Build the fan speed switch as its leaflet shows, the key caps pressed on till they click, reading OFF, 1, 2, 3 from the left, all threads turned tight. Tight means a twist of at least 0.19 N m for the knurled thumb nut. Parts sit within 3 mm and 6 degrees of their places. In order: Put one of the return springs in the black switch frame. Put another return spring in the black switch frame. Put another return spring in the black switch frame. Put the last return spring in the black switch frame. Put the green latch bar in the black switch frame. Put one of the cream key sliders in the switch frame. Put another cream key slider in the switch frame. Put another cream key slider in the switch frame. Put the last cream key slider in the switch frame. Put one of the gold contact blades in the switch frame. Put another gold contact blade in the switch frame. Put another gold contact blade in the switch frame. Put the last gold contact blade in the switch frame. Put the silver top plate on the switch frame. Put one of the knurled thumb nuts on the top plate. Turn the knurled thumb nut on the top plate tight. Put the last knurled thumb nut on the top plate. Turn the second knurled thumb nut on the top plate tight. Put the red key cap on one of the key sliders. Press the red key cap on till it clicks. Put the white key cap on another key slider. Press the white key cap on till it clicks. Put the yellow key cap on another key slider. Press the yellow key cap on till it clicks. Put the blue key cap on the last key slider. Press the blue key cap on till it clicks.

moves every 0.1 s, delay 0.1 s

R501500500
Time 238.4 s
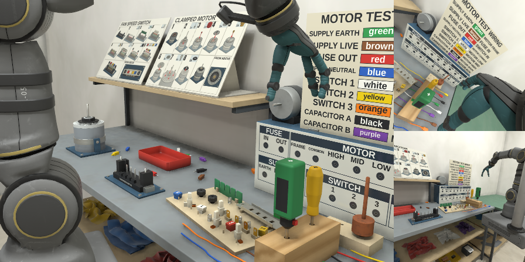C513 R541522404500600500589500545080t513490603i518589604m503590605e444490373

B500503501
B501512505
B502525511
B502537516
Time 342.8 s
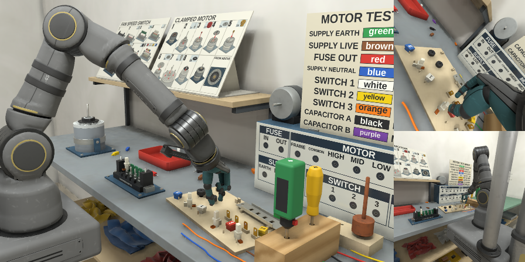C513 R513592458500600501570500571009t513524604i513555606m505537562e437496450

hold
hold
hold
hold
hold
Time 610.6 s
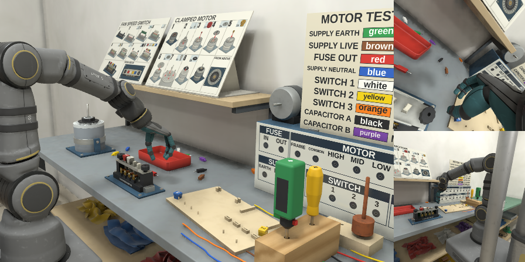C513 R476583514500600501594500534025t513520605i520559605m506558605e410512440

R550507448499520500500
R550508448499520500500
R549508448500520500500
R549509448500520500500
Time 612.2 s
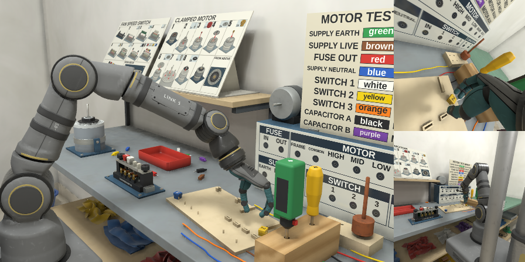C513 R536596450500600500588500452026t513520605i520559605m506558605e440519447

hold
R502501498500501500500
hold
hold
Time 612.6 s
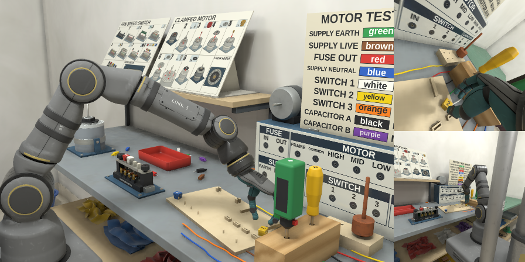C513 R539598447500600500586500448026t513520605i520559605m506558605e443521448

hold
hold
hold
hold
hold
R500500501
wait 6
R501506499
R501513499501501500500
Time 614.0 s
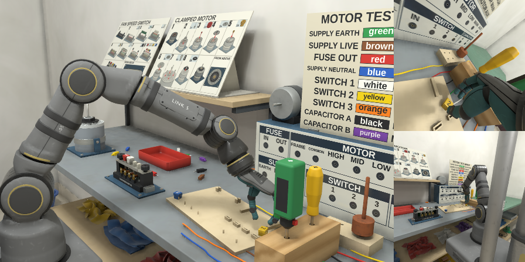C513 R539598447500600500586500448026t513520605i520559605m506558605e443521448

R501518499
R500519500
R500514500
hold
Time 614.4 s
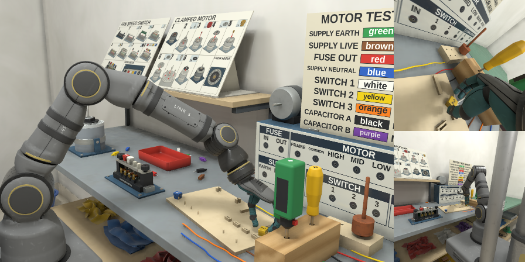C513 R539603447500600500585500448026t513520605i520559605m506558605e445522448

R500503500
hold
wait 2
Rt500507500i500495500m500495500
hold
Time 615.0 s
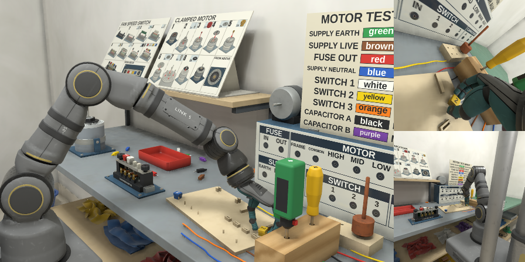C513 R539605447500600501585500448026t513520605i520559605m506558605e446523449

Rt500507500i500494500m500495500
Rt500506500i500494500m500495500
Rt500502499i500499500m500499500
Rt500507498i499498499m500498499
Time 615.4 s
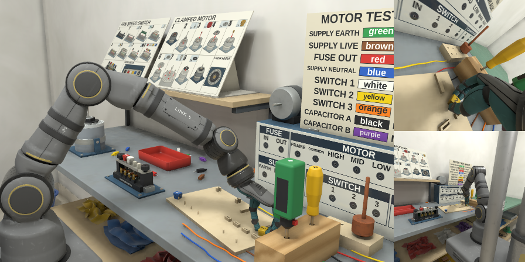C513 R539605447500600501585500448014t513526605i520553606m506553606e446523449

Rt501513496i499495498m499496498
Rt501515495i499493498m499494497
R500497501i499493498
R498492503500499500500t501514495i499492498m500493497
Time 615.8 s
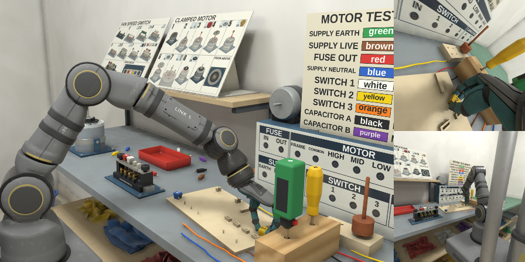C513 R539605447500600501585500448013t513528605i520553606m505553605e446523449

R491486509500496499500
R480482519500492500500
R469480530500487500500
R460479539500484500500
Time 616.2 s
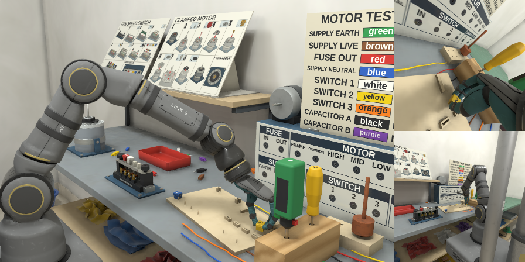C513 R537601449501600501587500450012t513528604i520553606m506553605e442520448

R455480543500482500500
R452482545499481500500
R452484546499480501500
R451485547500479501500
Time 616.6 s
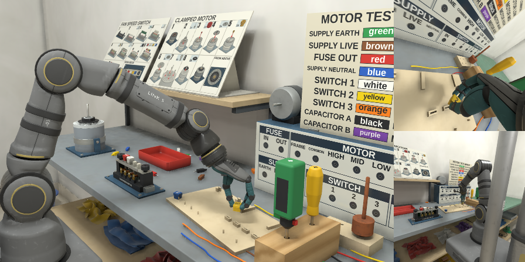C513 R523595462501600501594499467012t513528604i520553606m506553605e430515446

R451486547500479501500
R451487547500479501500
R451488547500480501500
R451488548500480501500
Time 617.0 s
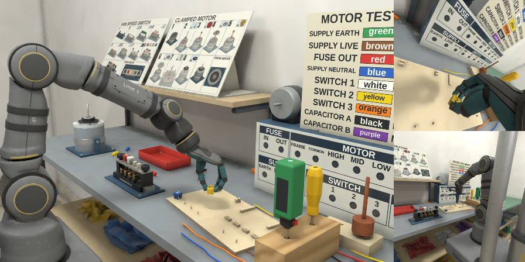C513 R508590477501600500599499489012t513528604i520553606m506553605e418513442

R451489548500480501500
R451489548500479501500
R450490547500479501500
R451490547500479500500
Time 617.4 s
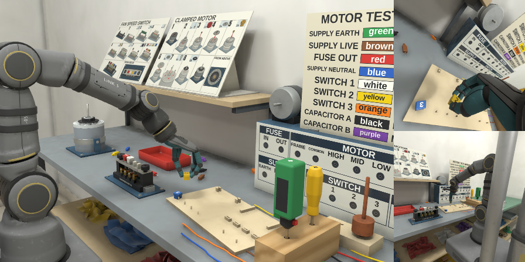C513 R492587492500600500599500511012t513528604i520553606m506553605e411512438

R451491547501480500500
R451492547501480501500
R450493548500480501500
R450495548500479501500
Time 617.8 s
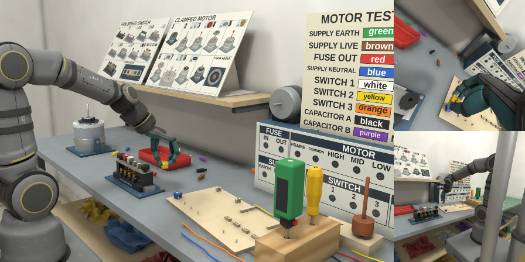C513 R477584507501600500594499533012t513528604i520553606m506553605e408512436

R452497546500480501500t503514495i498492497
R455500543501481500500
R462502537501484500500
R472506527500488500500
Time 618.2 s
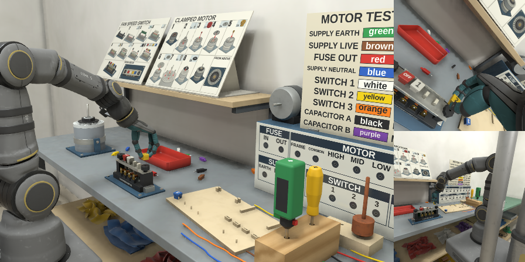C513 R461583522500600500585500553012t513528604i520553605m506553605e408512438

R483506517500492501500
R492505508
hold
hold
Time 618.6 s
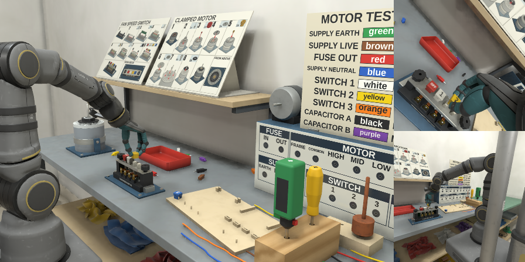C513 R454584529500600500578500562012t514528604i519553605m506553605e410512441

Rt501514496
hold
hold
hold
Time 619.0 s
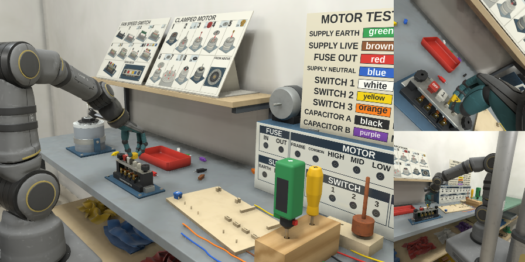C513 R453585530500600500578500562012t514528605i519553605m506553605e410512441

hold
hold
R502499500
hold
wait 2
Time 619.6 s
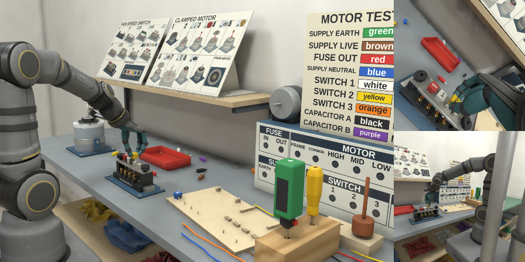C513 R454584530500600500578500562012t513528605i519553605m506553605e410512441

R501500499
hold
Rt500514495
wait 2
R501502500
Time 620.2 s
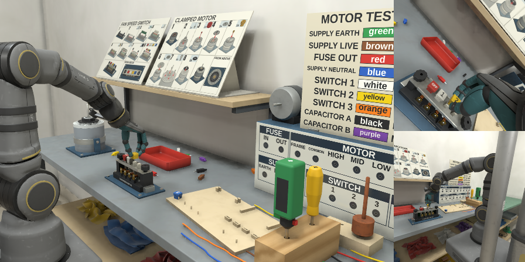C513 R454584529500600500578500562012t513528605i519553605m506553605e410512441

R500504500500499500500
R500505500
R500506500500498499500
R500507500
